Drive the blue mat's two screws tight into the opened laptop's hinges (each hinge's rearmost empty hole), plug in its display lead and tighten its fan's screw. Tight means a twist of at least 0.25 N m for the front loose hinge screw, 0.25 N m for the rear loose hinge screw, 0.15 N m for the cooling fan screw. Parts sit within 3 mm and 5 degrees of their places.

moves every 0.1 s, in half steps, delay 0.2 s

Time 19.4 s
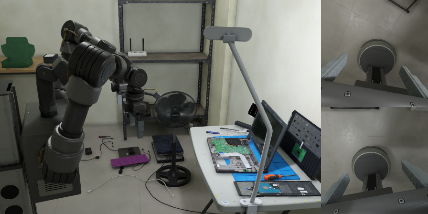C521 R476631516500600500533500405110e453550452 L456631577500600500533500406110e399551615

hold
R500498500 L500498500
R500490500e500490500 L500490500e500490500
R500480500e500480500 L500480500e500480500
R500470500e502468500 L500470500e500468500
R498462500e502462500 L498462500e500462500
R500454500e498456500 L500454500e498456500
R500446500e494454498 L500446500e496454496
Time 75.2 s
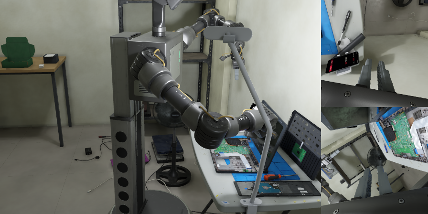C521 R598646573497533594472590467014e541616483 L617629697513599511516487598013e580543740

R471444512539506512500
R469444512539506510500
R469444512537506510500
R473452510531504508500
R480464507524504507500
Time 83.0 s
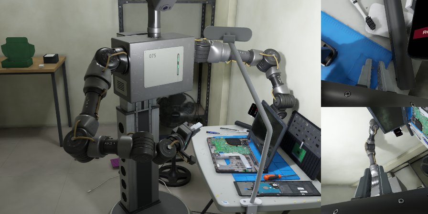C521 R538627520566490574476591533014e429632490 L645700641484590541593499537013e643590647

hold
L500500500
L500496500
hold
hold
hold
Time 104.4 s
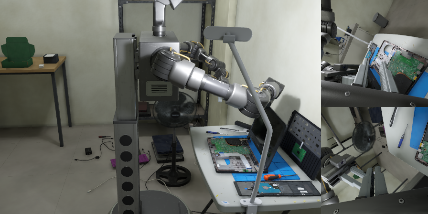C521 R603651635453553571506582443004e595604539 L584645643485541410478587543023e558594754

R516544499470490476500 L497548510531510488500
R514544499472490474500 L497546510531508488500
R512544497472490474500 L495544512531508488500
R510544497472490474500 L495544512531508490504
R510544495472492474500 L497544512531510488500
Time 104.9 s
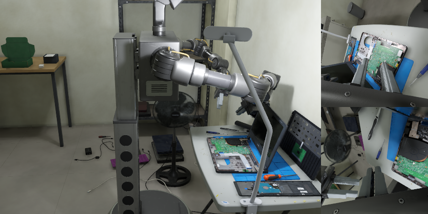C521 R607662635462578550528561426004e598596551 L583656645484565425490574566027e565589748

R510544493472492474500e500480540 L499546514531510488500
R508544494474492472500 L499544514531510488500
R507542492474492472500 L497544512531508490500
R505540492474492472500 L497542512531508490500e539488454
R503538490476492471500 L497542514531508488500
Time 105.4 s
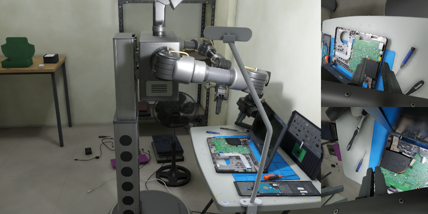C521 R609673634480594528546534418004e598592562 L582668649486584447503554584031e574588739

R501540488476492469500 L499542514531510488500
R501538486476492471500 L497542514531510488500
R504532492483494479500 L497542514531510488500
R508528496489498489500 L497542514531508488500
R512530497 L499542514531508488500
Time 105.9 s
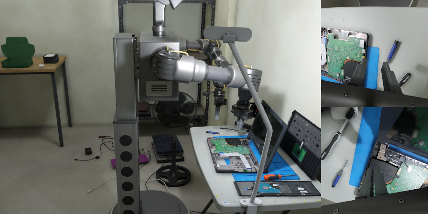C521 R610683631503600507556504417004e596593571 L581679652491596473514529595031e583587726

R514532499 L499538514529510490500
R514526499 L499532512525508490500
R508518500 L498524508520506493500
R504508500 L500512504
hold
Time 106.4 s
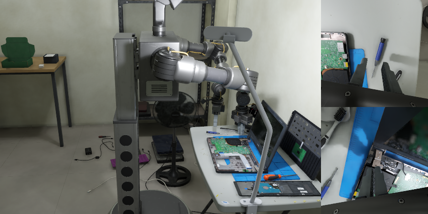C521 R613690630506600504556500417004e594597574 L581688656499600497523503597031e590590710

hold
hold
R510510499
R518518499
R514522499
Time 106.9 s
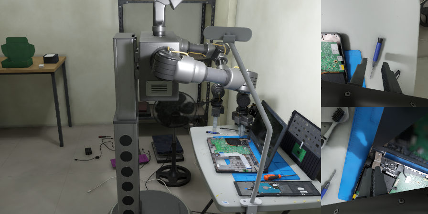C521 R613691631506600504556500417004e594598575 L581689656500600500523500597031e590590709

R506518500
R500514500
R498510500
R498506500
R500506498
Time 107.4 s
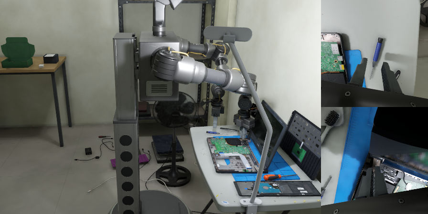C521 R616696631506600504556500417004e593600576 L581689656500600500523500597031e590590709

hold
R500506500
hold
hold
R500500498
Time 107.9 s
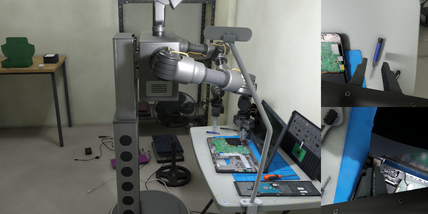C521 R616696631506600504556500417004e593601577 L581689656500600500523500597031e590590709

R500494498
R492492498
R484494501
R486498501
hold
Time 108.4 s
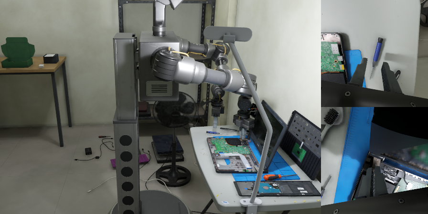C521 R614695630506600504556500417004e593600575 L581689656500600500523500597031e590590709

R500502500
hold
hold
hold
hold
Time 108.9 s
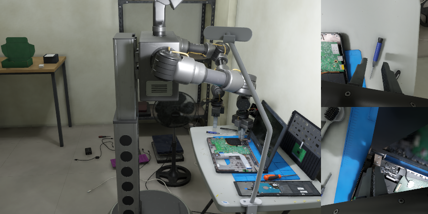C521 R614696630506600504556500417004e593601575 L581689656500600500523500597031e590590709

R498502500
hold
R500502500
R500502500
R500504500
R500504500
R500504500
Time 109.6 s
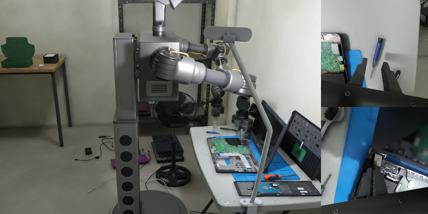C521 R613696630506600504556500417004e593601575 L581689656500600500523500597031e590590709

hold
hold
R500500500
R500496500
R500494500
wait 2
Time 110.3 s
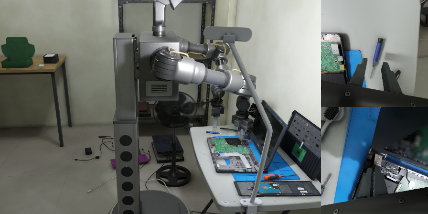C521 R613696630506600504556500417004e593601575 L581689656500600500523500597031e590590709

hold
R500502500
hold
hold
R500502500
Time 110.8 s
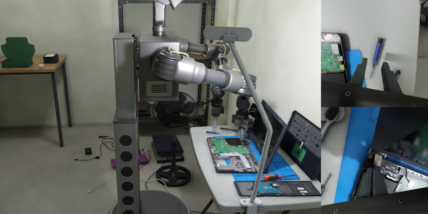C521 R613696630506600504556500417004e593601575 L581689656500600500523500597031e590590709

Re500494502
R500504500
R500504500
hold
hold
R500500500
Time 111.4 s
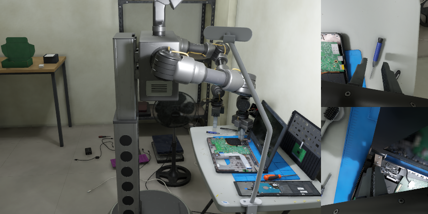C521 R613696630506600504556500417004e593600576 L581689656500600500523500597031e590590709

R500496500
hold
R500496500
hold
hold
